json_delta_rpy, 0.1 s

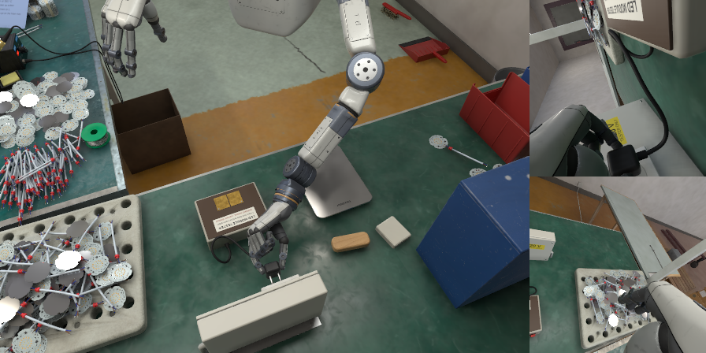R 467 -76 446, 0 0 -100, 100 0 0, 96, tips 15 -12 123, 21 106 124, 4 106 125, -13 107 122, -28 104 102. L 642 261 103, 75 53 -40, -59 81 -2, 16, tips 15 -25 124, 15 -67 125, 6 -45 63, -10 -43 56, -22 -42 51. Camera 953 409 903, -53 -26 -80, -41 91 -3

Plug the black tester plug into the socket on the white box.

{"left": {"position": {"x": 0.6, "y": 1.1, "z": -0.2}, "rotation": {"roll": -0.5, "pitch": -0.9, "yaw": 0.9}, "grip": 0.00}}
